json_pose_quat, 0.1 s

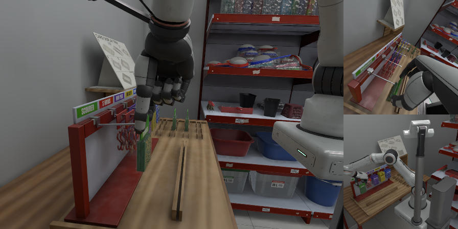R 614 242 244, 18 0 -98, 0 -100 0, 43, tips 22 23 177, 22 109 178, 9 64 89, -14 61 79, -31 59 72. Base. Camera 518 644 356, 9 -97 -24, -99 -10 4
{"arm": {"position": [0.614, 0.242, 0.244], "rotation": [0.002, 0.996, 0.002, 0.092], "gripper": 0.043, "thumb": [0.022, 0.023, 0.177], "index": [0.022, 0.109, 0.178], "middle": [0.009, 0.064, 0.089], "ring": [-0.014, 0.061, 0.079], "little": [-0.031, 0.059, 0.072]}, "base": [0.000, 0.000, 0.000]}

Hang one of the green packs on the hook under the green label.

{"arm": {"position": [0.619, 0.242, 0.245], "gripper": 0.027, "thumb": [0.022, 0.034, 0.176], "index": [0.023, 0.098, 0.177], "ring": [-0.014, 0.060, 0.079], "little": [-0.030, 0.059, 0.073]}}
